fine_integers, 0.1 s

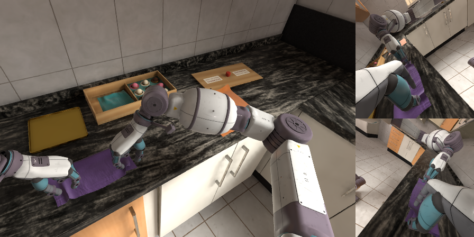R 645 -84 44, 0 1 -100, -7 100 1, 22, tips 21 28 153, 22 88 154, 9 54 93. L 635 127 48, 1 0 -100, -7 100 0, 10, tips 21 -39 153, 23 -84 155, 9 -54 91. Base. Camera 226 -8 662, 61 -38 -70, -47 -88 7
64461,-8426,4352,1073,-31359,-92,2190,2150,2844,15312,2225,8754,15436,857,5393,9271,63477,12714,4796,-1039,31291,47,958,2140,-3908,15289,2262,-8421,15465,863,-5389,9055,0,0,0

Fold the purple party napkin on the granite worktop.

64597,-7353,5593,1085,-31335,-86,2177,2166,2874,15312,2180,8792,15432,853,5408,9298,65913,12096,5737,-1040,31300,62,2149,2137,-2932,15292,2258,-8694,15467,858,-5379,9236,0,-2,4
